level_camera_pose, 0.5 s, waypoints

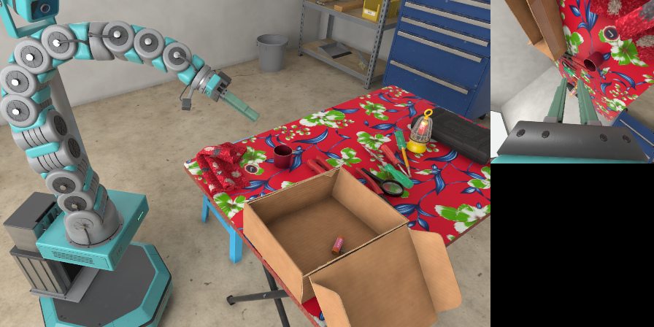R 19 478 805, 80 52 -29, -15 65 74, 20. Camera 1372, 0 62 79, 100 0 0
R505620451580552471485565574020

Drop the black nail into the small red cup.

R515622466573559465445581522020
